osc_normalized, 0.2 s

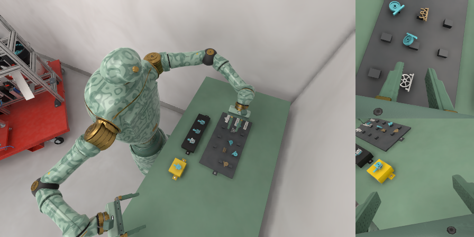R 350 -423 171, 59 60 -55, 69 -72 -5, 110. L 600 151 62, -2 -59 -81, -100 2 1, 34. Base. Camera 565 -361 916, -29 45 -85, 91 42 -8

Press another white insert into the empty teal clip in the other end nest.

[0.000, 0.000, 0.000, 0.000, 0.000, 0.000, -1.00, 0.043, 0.039, -0.041, -0.009, -0.001, -0.102, 0.38, 0.000, 0.000, 0.000]
